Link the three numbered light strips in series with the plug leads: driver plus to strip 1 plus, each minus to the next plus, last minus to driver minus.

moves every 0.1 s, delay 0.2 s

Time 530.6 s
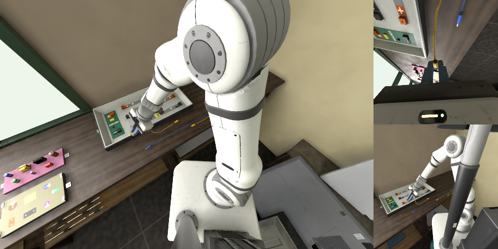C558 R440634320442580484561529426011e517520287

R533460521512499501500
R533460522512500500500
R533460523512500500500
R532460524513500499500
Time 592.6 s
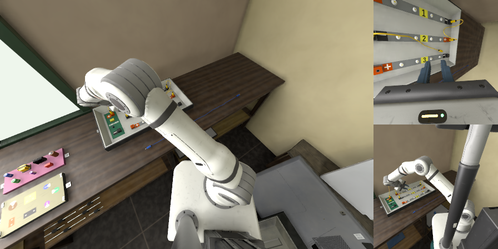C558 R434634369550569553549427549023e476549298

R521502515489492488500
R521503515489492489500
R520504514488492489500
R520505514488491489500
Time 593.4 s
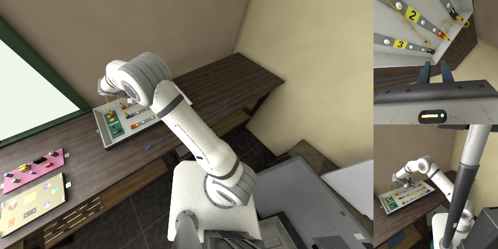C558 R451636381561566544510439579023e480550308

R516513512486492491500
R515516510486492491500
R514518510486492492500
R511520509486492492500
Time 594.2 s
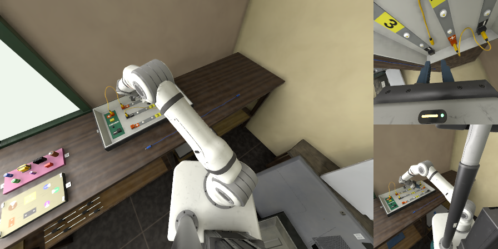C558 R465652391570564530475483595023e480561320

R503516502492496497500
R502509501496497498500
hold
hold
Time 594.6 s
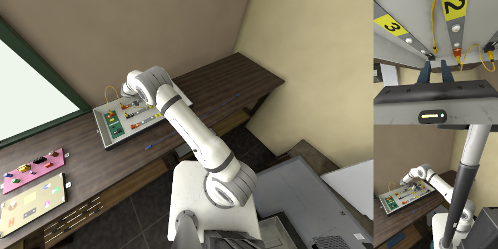C558 R466659392573564526468499595023e479569324

hold
R504503501
R509507503
R512512504
R512515505
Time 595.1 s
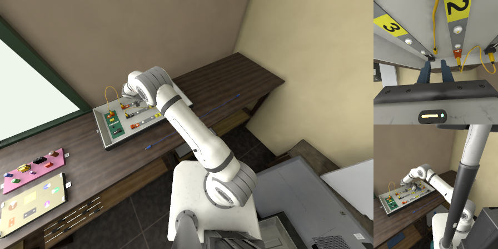C558 R468661393573563526466500594023e479570325

R510515504
R507514502
R504512501
R503508501
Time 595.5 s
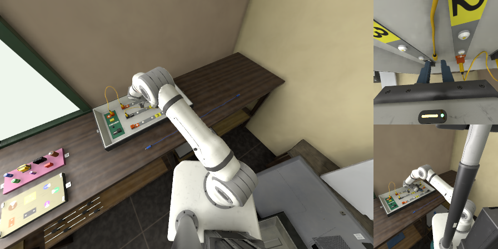C558 R472667395573563526466500594023e480572327

R501504501
hold
hold
hold
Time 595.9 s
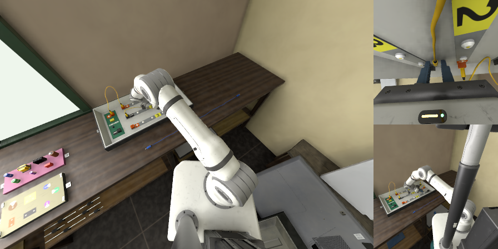C558 R473670395573563526466500594023e480574328

R500499500500500500477
hold
hold
hold
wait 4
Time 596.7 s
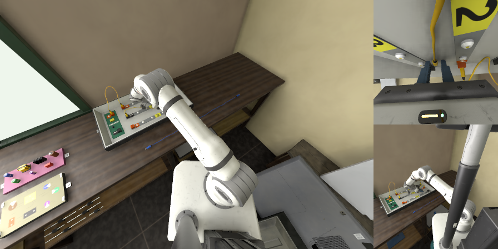C558 R473670395573563526466500594018e480574328

hold
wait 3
R498490497499500503500
R494480494498500506500
R491473491497501511500
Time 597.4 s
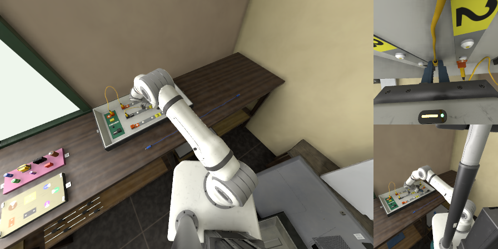C558 R473670395573563526466500594010e480574328

R487473489495501516500
R484474486494501518500
R481476484494501519500
R478481482494501519500
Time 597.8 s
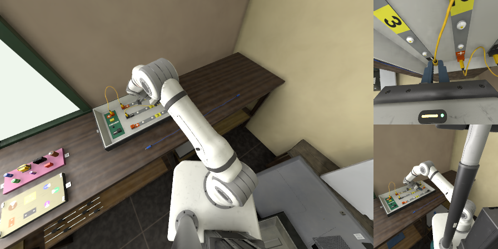C558 R469660392562575522467499594010e485561324

R477485480494501518500
R476488479494501518500
R475490478494501519500
R474493478494501519500
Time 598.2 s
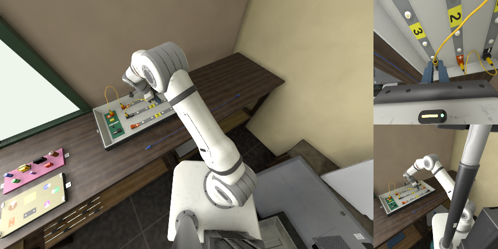C558 R460652384539591514468498595010e491549318

R474496478494501519500
R474499478494501519500
R474499478494501519500
R474500478494501518500
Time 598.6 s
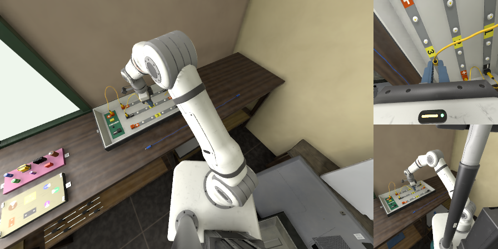C558 R449649374512599506470498595010e496541313

R473502477494501518500
R473504477494501519500
R474504477494500519500
R474506478494500519500
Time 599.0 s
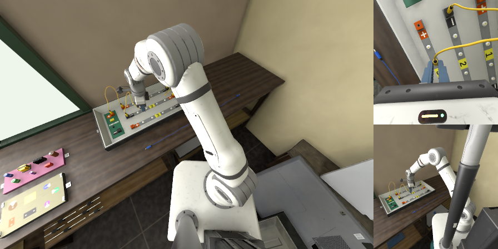C558 R437649364484599497472498596010e498538310

R474510478494501519500
R477515480494501518500
R480518483494501517500
R487519489495500514500
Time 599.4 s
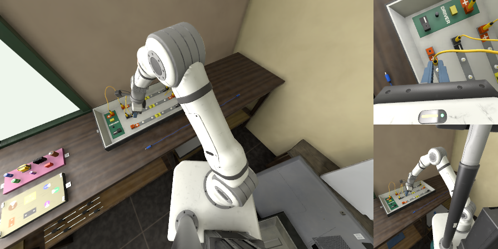C558 R425651354457589489473499596010e498538310

R493517494497500510500
R498510497
hold
hold
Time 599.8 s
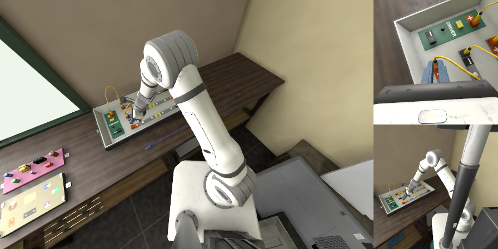C558 R420658349441579484474500597010e496543314

R500500500
hold
hold
hold
hold
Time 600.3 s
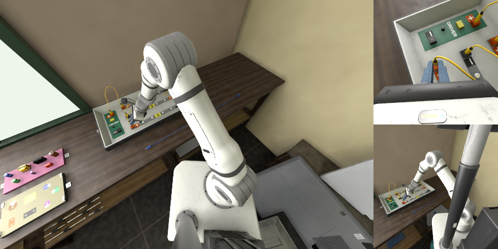C558 R419660349439577483474500597010e495543315

R499504499
R499508499
R499509499
R500508500
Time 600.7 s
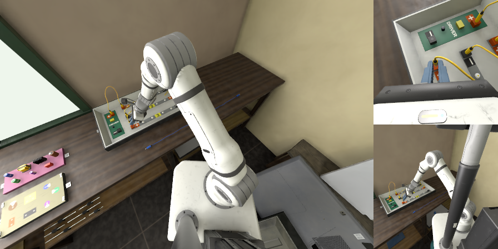C558 R419661349439577483474500597010e495544315

R500510500
R500512500
R500515499
R500514500
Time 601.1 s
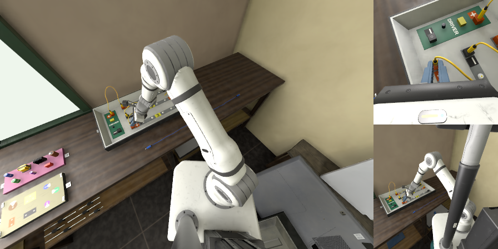C558 R419664349438577483474500597010e493546317

R500513500
hold
hold
R500505500
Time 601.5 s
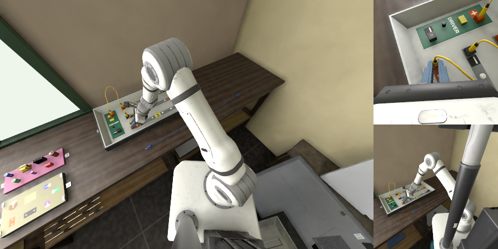C558 R418666349437576483474500597010e492547318

R500500500
R500499500
R500498500
hold
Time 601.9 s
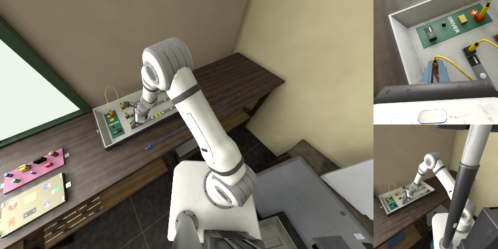C558 R419666349438577483474500597010e493547317

hold
R500498500500500501513
R500499500
R500499500500500500500
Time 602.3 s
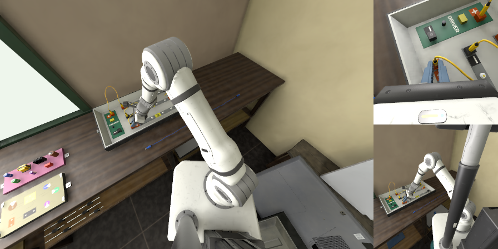C558 R419666349439577483474500597010e493547317

hold
hold
hold
hold
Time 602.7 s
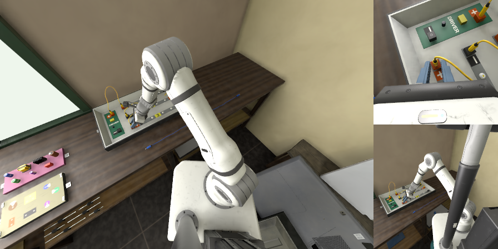C558 R419666349439577483474500597023e493547317

R505492501
R511484502499501500500
R513482501496504500500
R512484501492509499500
R511485501489512498500
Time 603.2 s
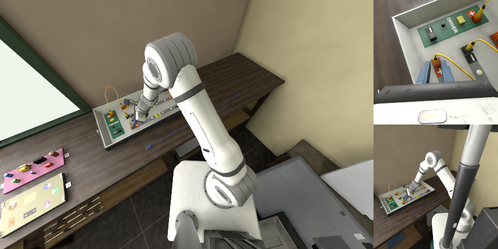C558 R422661349438577483475501597023e495544316

R511484499487513498500
R511485499487513498500
R511485499487513498500
R511486498487513497500
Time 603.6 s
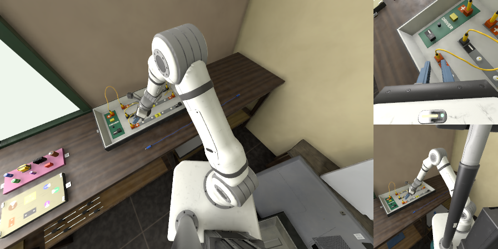C558 R427654349437575481493519598023e501539314

R511485498487513497500
R512485498487513498500
R512486497487513498500
R511486495486512497500
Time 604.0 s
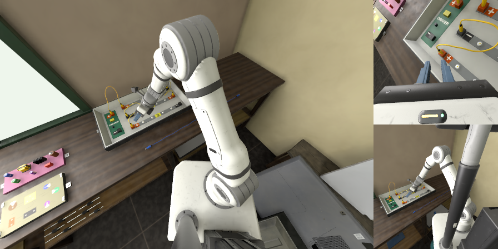C558 R432648349436574480514537592023e506535312

R511486495486512497500
R512487495487513497500
R513487494487513497500
R512488492486512496500
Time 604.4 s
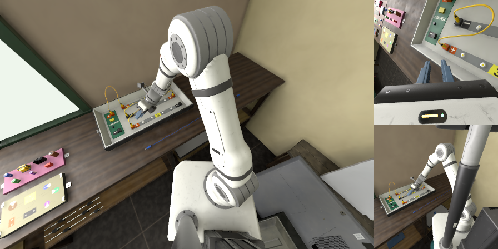C558 R437642347435572477532554578023e510532309

R512489491486512496500
R512490490487512496500
R512491489486512496500
R512492488486512496500
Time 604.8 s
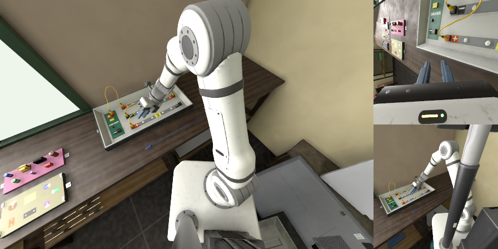C558 R442637343434571475549566557023e515528306

R512494487486512496500
R511496486487511496500
R510498485486511495500
R509499485486511495500
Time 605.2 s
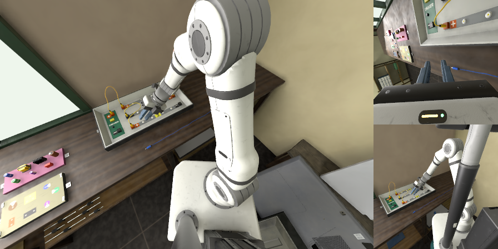C558 R448634338434569472562572532023e519525302

R509500485486511495500
R508503485486512495500
R507505486487512495500
R507506486487511494500
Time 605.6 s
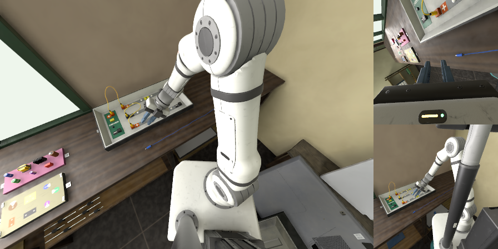C558 R451634332434568469570571509023e521523299

R507508487486511494500
R505511488486511494500
R504512489486511494500
R503513491487511494500
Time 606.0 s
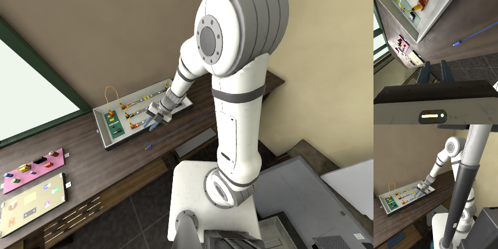C558 R454636326434568467575564482023e522522298

R503515492487511493500
R502516493487511493500
R501515495487511493500
R500516496487511492500
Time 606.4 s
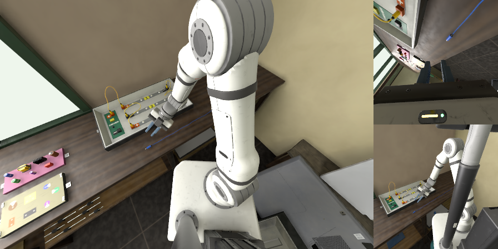C558 R456643321435567464575548454023e520524301

R499517496487511492500
R499517497487511492500
R499517498487511492500
R498517499488511492500
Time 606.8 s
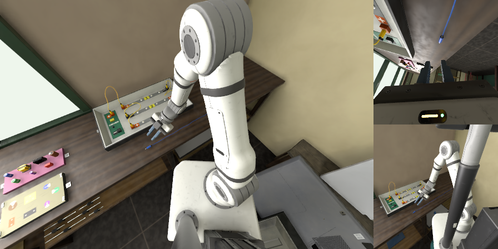C558 R456651320436567461570528434023e516528306

R498518499488510492500
R498516499490509493500
R499514499493507495500
R500508499496504497500
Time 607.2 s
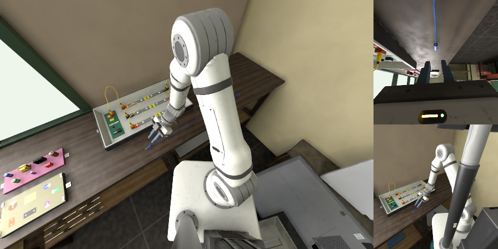C558 R455657319438567459561509422023e511533312

hold
R500500500
hold
R499500500
R496503497
